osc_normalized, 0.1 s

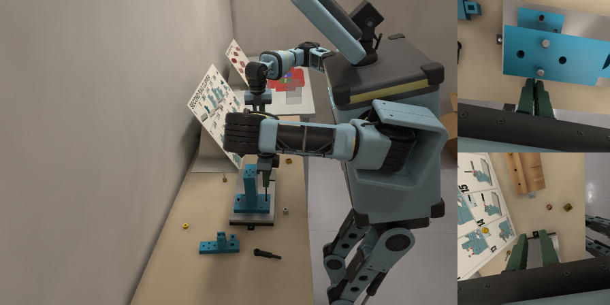R 368 -339 221, 0 0 -100, -100 0 0, 21. L 327 10 134, 4 0 -100, -9 -100 0, 5. Base. Camera 243 966 851, 18 -84 -52, -98 -14 -11

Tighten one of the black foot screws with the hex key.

[0.000, 0.000, 0.000, 0.000, 0.000, 0.000, 0.62, 0.001, -0.001, -0.002, 0.018, 0.003, -0.309, 0.99, 0.000, 0.000, 0.000]
